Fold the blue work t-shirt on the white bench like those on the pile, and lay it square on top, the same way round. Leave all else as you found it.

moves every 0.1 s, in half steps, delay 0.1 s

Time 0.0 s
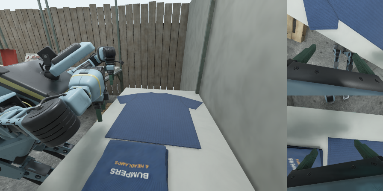C523 R446590394500600500485500599110e444549319 L441574484501600500516500401110e393541541

hold
B500501499
B499505496
B497510493
B496515490
B495519486
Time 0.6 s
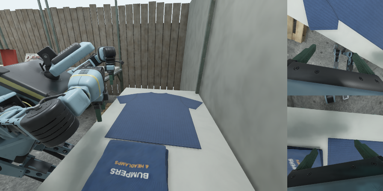C523 R445591395500600500487500599110e441549320 L441574485501600500514500401110e394541544

B495523483
B494527480
B493530478
B492532477
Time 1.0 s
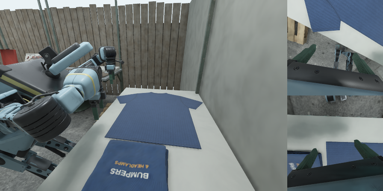C523 R440591400500600500492500600110e431549325 L441574490501600500509500400110e398541551

B492534475
B492535474
B492537473
B492537473
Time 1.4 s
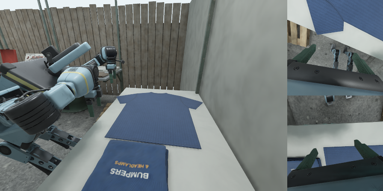C523 R434590405500600500499500600110e421549331 L441574495501600500502500400110e402541559

B492536473
B492535474
B492533475
B492531477
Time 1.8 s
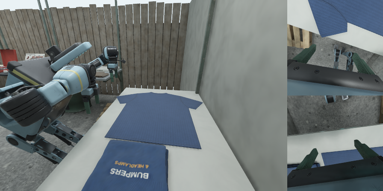C523 R427590414500600500508500600110e406549342 L442574503501600500493500400110e410541570

B493528480
B494525482
B496521485
B497516488
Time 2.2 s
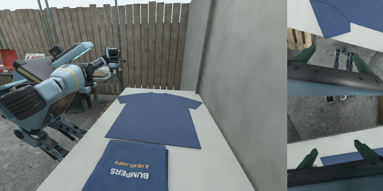C523 R422590420500600500513500599110e399549348 L442574508501600500487500401110e413541576

B497511491
B498507495
hold
hold
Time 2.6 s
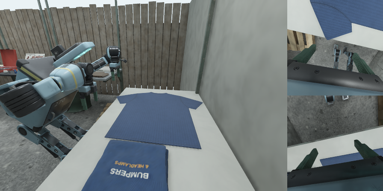C523 R421590422500600500516500599110e395549351 L443574510501600500484500401110e416541579

hold
hold
hold
hold
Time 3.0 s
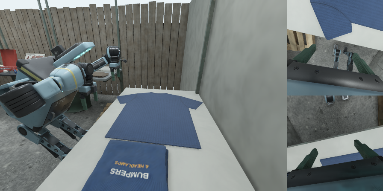C523 R421590422500600500516500599110e395549351 L443574510501600500484500401110e416541579

hold
R501500498
R505498496500506500500 L500502500500504500500
R510494490500512500500 L502506501500508500497
R515492486500514500500 L503510502500510500500
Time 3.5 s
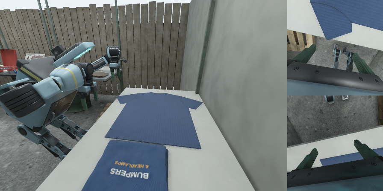C523 R421590422500600500518500598110e395549351 L443574510501600500483500401110e416541579

R516490484500516500500 L503510502500510500495
R520490481500520500500 L502510501500512500500
R522488478500524500500 L502512501500514500500
R524486474500526500500 L504514500500516500500
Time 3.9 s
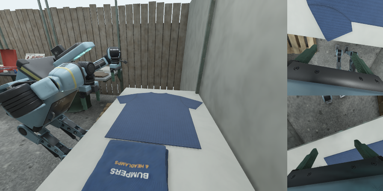C523 R425588418500600501533500595110e393549350 L444577510501600500474500404104e416543579

R525486475498528499500 L506516501500518500494
R529486473498530499500 L505516503500520500500
R530484471500530500500 L505518503500520500497
R531482469500532500500e490486497 L506518501500522500500
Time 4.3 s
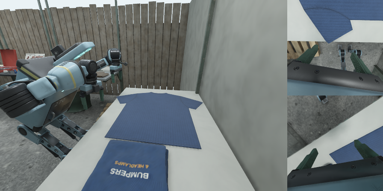C523 R431585412500600500552500585110e392548349 L445580511501600500460500408096e417546580

R532482468500534500500 L504518500500522500497
R535482467498536499500 L503520502500522500500
R536482465498536499500 L505520503500524500496
R536480465500536500500 L507520504500524500500e500508504
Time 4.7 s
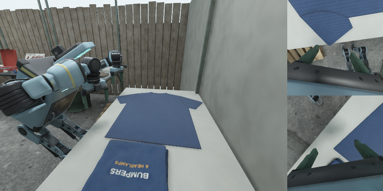C523 R439581405500600500573500568110e391546349 L446585511501600500445501416089e418549581

R536480465500538500500 L505520503500524500496e500508504
R535480467498538499500 L506520501500524500500e501508503
R533482466498536499500 L506520501500524500497
R533482466499536497500 L505520503499522502500
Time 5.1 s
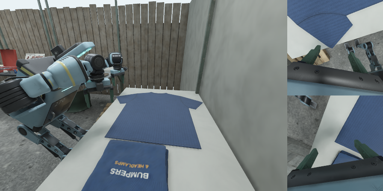C523 R445577398499600500588500548110e391544349 L447588511501600500432501426084e418550581

R533482466501534498500 L505520503499522502497
R532482468500532500500 L505518503500522500500
R530484471498532499500 L505518503500520500497
R529484473498530499500 L503516502500520500500
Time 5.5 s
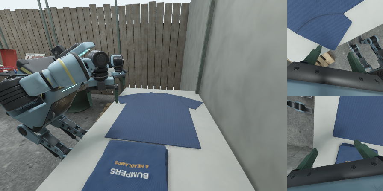C523 R453572390500600500598500520110e392542352 L448593512500600500419500441076e418553582

R526484474500528500500 L504516500500518500500
R525486475500526500500 L504514500500516500500
R523488479498524499500 L503512502500516500496
R520490481498520499500 L503512502498514499500
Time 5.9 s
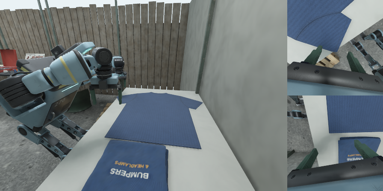C523 R459569384500600500600500499110e394541355 L449597512500600500412500452072e419555582

R517490482500518500500 L502512501498512499500
R515492486500516500500 L502508501500510500500
R511494488498512499500 L502506501500508500500
R507496492498508499500
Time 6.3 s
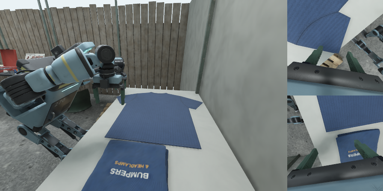C523 R463567381500600500599500486110e396540357 L450599513500600500408500460071e419557583

hold
L500500500
hold
R500502500500498500496 L500500500500500500497
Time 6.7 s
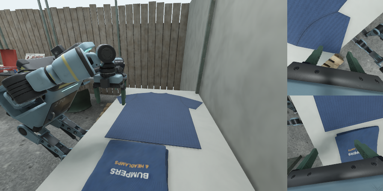C523 R463567380500600500599500483110e396540357 L450599513500600500408500461071e419557583

R498512503 L500504500
R497524505500500500492e494506490 L500508500500500500497
R496534507e493508487 L500512500
R493540508502500501491 L501516498500500500497
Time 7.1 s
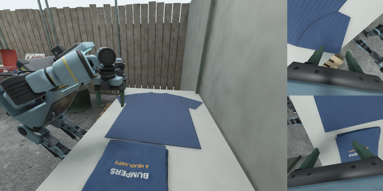C523 R463571381500600499599500484100e395541356 L450601513500600500408500461065e419557583

R492550509 L501518498
R493556512501500498490 L501520498500500500496
R491562511 L500522500
R490564513500500500490 L500522500500500500496e499502502
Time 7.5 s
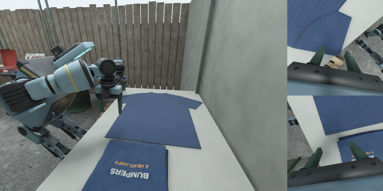C523 R461583383500600500599500484081e394547351 L450605512500600500408500461058e419559583

R490566513 L500524500
R489568515500500500490 L500524500500500500496
R489568515 L500526500
R490566513502500501491 L501524498500500500496
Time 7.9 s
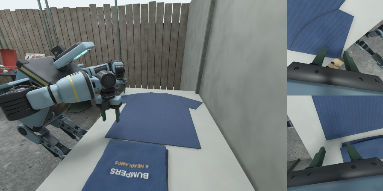C523 R459598386500600500599500484061e394553348 L450610512500600500408500461050e419561583

R490562513 L501522498
R490558513500500500494e498516495 L500520500500500500497
R494552510 L500518500
R495544509500500500496 L500516500
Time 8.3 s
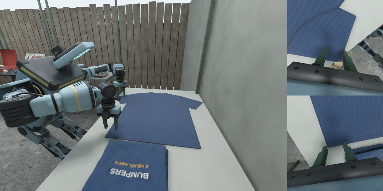C523 R457611389500600500599500483046e394558347 L450615512500600500408500461043e419563583

R493536508 L501512498
R494526506 L500510500
R498514503
hold
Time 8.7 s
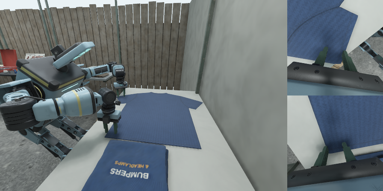C523 R456617390500600500599500483042e394561347 L450617512500600500408500461043e419564583

R500500500
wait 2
R500502500 L500502500
R500506500 L500506500
R503510499 L500510500
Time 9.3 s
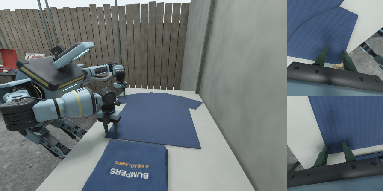C523 R456618390500600500599500484042e394561347 L450618512500600500408500461043e419564583

R503512499 L501512498
R502512501 L501514498
R500512500 L500512500
R500510500 L502510501
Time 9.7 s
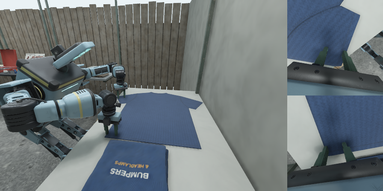C523 R457620390500600500599500484042e394562347 L450620512500600500408500461043e420565583

R500510500 L502508501
L500504500500500500497
hold
hold
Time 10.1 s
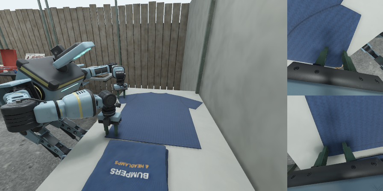C523 R457620390500600500599500483042e394562347 L450621512500600500408500462041e420566583

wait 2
R500508500502500501493 L502504501500500500495
R500506500502500501490 L502504501500500500490
hold
R500506500499498502493 L500504500502500501496
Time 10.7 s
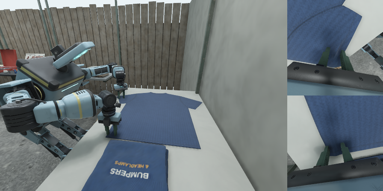C523 R457620390501600500599499483032e394562347 L450621512500600500408500461031e420566583

hold
L500504500500500500500
hold
hold
R498506499500500500496 L501504498500500500494
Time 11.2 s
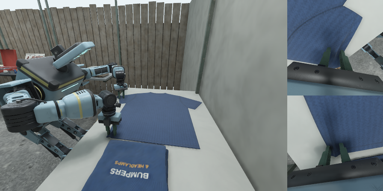C523 R457620390500600500599500484026e394562347 L450621512500600500408500461027e420566583

hold
L500504500
R500506500499500502495 L500504500500500500496
hold
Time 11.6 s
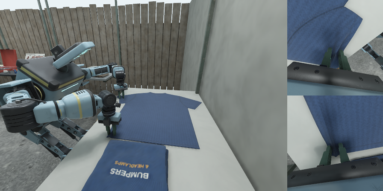C523 R457620390501600500599499484018e394562347 L450621512500600500408500461018e420566583

hold
R498506499501500503495 L500504500500500500494
hold
hold
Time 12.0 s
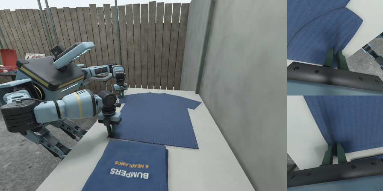C523 R457620390500600500599500484013e394562347 L450621512501600500408501461012e420566583

R498506499500500500496 L500504500502500501497
L500504500502500501497
hold
R500506500499500502497 L500504500499500502496
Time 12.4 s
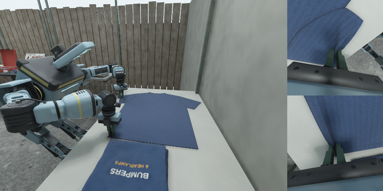C523 R457620390501600500599499484010e394562346 L450621512500600501408501461010e420565583

R500506500499500502497
L502504501500500500503
L502504501500500500495
hold
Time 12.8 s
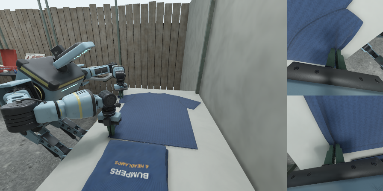C523 R457620390500600500599500484006e394562347 L450621512500600500408500462006e420566583

hold
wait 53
R499504497 L500498500
R498500499 L500494500
R498496499 L500488500500502500500
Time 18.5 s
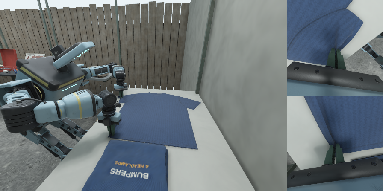C523 R457620390500600500599500484005e394562347 L450621512500600500408500461004e420565583

R498492499 L499482502e498484499
R497490501 L497480501500504500500
R495488502 L496480503
R493488501 L496478503500502500500
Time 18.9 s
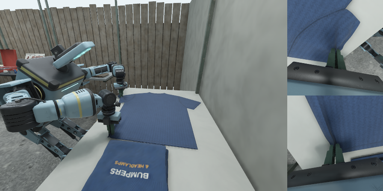C523 R456618390500600500599500484005e394561346 L450617513500600500407500464004e419563583

R493486501 L495474502500504500500
R493486501 L492474502
R490486501 L491474504500504500500
R487486502 L491474504500504500500
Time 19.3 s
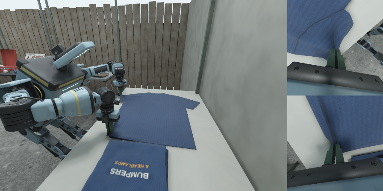C523 R455615391500600500599500484005e393560346 L449611513500600500406500465004e418561584

R485486503 L488474505500504500500
R485486503 L486474504500504500500
R482486504 L484474505500506500500
R478486502 L481476505
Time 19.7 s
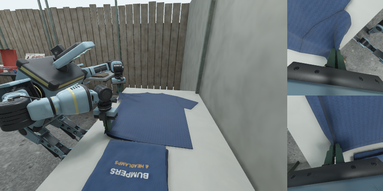C523 R451612391500600500599500484005e391559344 L446606514500600500405500469004e417559585

R476486502 L480476507501504503500
R475488504 L478476506501506503500
R474490506 L476478505500506500500
R472490505 L474482506500504500500
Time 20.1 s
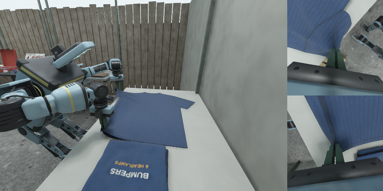C523 R446609392500600500599500484005e388558342 L441600515500600500404500473004e415557587

R470490504e484486491 L473482508500504500500
R469490506e484488491 L471484507500504500500
R469492506 L471486507500504500500e485486510
R468494505 L471488507502504501500e487488511
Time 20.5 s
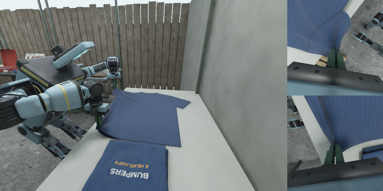C523 R440607393500600500599500484005e385556340 L436597516500600500403500475004e413557589

R468494505 L472486505500504500500
R470496504 L471490507499504502500
R472496505 L473492508500504500500
R472496505 L474494506500504500500
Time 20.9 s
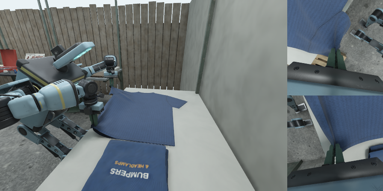C523 R433606394500600500599500484005e381555337 L429594518500600500402500478004e409555592

R473496503 L475494504
R475496504 L477494503502502501500
R477498503 L481496505502504501500
R482500504 L484498505
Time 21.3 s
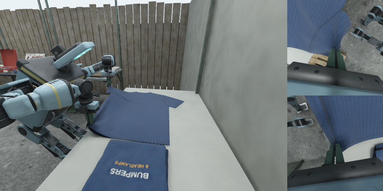C523 R427605395500600500599500484005e378555336 L424593519500600501402500480004e408554593

R485500503 L485498503
hold
L497498501
R500500500
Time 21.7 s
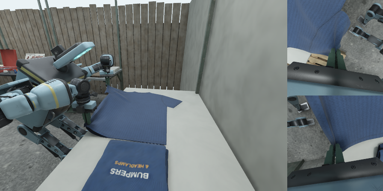C523 R424605396500600500599500484005e378556335 L421592520500600501402500481004e407554593

hold
hold
hold
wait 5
R503498499 L505496498499502502500
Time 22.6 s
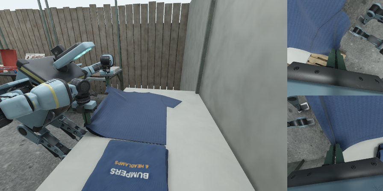C523 R424605396500600500599500484005e378556335 L421592520500600501402500481004e407554593

R503498499499502502500 L513490498499506502500
R505498498501502503500 L518488496499506502500
R505498498501500503500 L519486495499506502500
R508498498501500503500 L521484496499508502500
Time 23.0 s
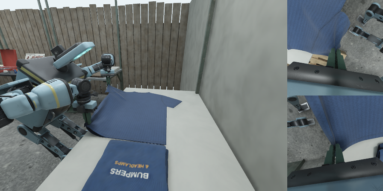C523 R425605396499600500599501483005e378555336 L424591519499600500401499484004e408554592

R508498498501500503500 L525484496499508502500
R508500498500500504500 L531486494498508503500e510490487
R508500498500500504500 L532486493498510503500
R511500497500500504500 L534484492499512502500
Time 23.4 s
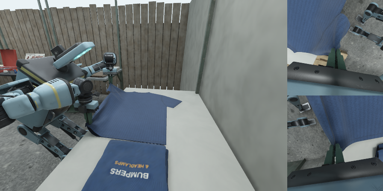C523 R427605395496600500599504484005e380556337 L430587518496600499400496491004e411552589

R513500498500500504500 L536486493501512503500
R514500496502500505500 L541488493500512504500
R514500496 L544490491498512503500
R514502496500500504500 L547492490498512503500
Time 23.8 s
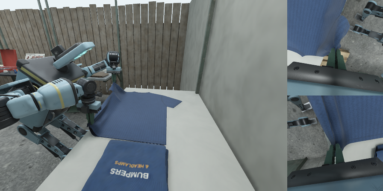C523 R430605394492600501598508484005e382556338 L439584516493600499400493500004e416552585

R515502497502500505500 L549494491498514503500
R515504497502500505500e511496509 L551496492499514506500e519494474
R516504495500500504500 L552498490499514506500
R518504496500500504500 L553502488498514503500
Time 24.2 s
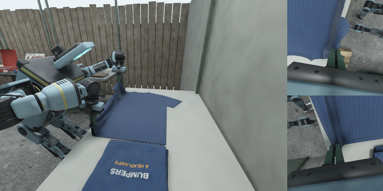C523 R433605394489599502598512484005e385555340 L450583514488599499401489510004e421551578

R518506496501500507500 L554508489498516503500e520494468
R518506496501500507500 L554510489498516503500e516484468
R516506495502500505500 L554512489498516503500
R516508495502500505500 L554516489498516503500
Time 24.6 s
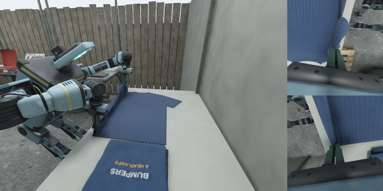C523 R437606393484599502597516484005e388556342 L462584512485599499404486522004e425550571

R518508496502500505500 L553520488499514506500
R518510496501500507500 L550524489499514506500e519496458
R516510495 L549526491498516503500e516490459
R514510496500500504500 L546526492498516503500e515502460
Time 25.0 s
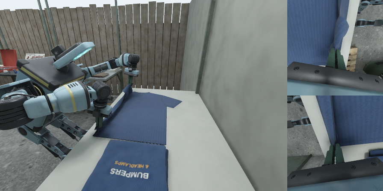C523 R440608392480598503597521484005e391557344 L472589510480598500407481532004e429551564

R515510497502500505500 L543530492498514503500
R515512497501500507500 L541534493498514503500
R513510498502500505500 L538534494500514504500
R510510499500500504500 L535534495500514504500
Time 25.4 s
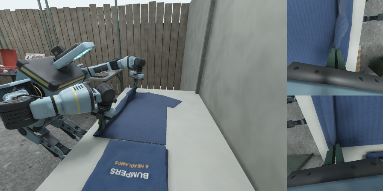C523 R444611391475597504595526484005e394559347 L482596508477597501413479544004e434554552

R511510497500500504500 L532536493498512503500
R511510497502500505500 L528536495499512502500
R508510498502500505500 L525536496499512502500
R508510498 L522536494498510503500
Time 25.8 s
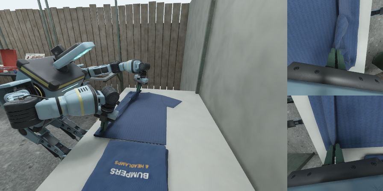C523 R446613391471596505594529485005e397561350 L489604507474596503418476552004e437559543

R507510499501500503500 L519534495498510503500
R505510498500500504500 L515532497501510503500
R505508498500500504500 L513530498501508503500
R504508500 L511528497499508502500
